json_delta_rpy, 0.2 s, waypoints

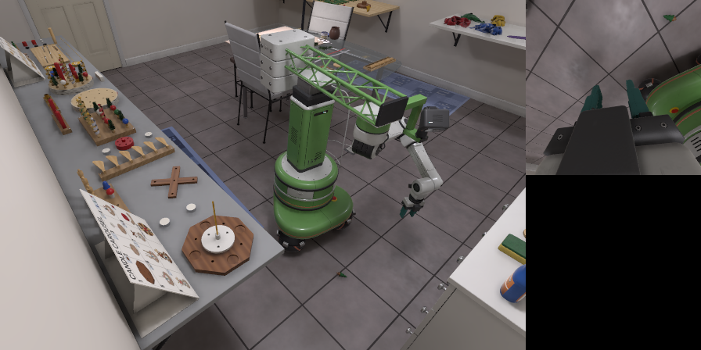R 497 267 450, -6 3 -100, -37 -93 0, 46. Base. Camera 1102 -981 1718, -65 37 -66, 49 87 1

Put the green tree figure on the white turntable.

{"arm": {"position": {"x": 0.0, "y": 0.0, "z": -40.0}, "rotation": {"roll": -0.3, "pitch": -0.7, "yaw": -0.1}}, "base": {"forward": 0.0, "left": 0.3, "turn_left": 0.0}}
